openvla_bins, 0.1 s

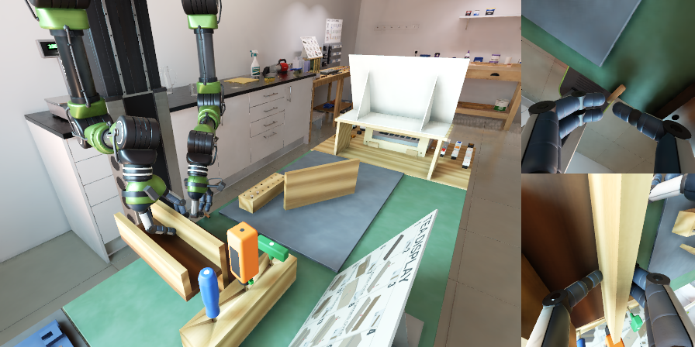R -209 127 671, 44 75 50, 57 -66 49, 12, tips 0 -15 145, 12 14 147, -12 14 147. L -190 132 901, 2 83 56, -18 55 -82, 10, tips 0 14 130, 12 -12 130, -12 -13 131. Base. Camera 534, -1 -89 -46

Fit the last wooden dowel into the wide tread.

128 128 128 128 128 128 0 128 128 128 128 128 128 128 128 128 128 129 129 128 128 128 19 128 128 128 128 128 128 128 128 128 128 128 128
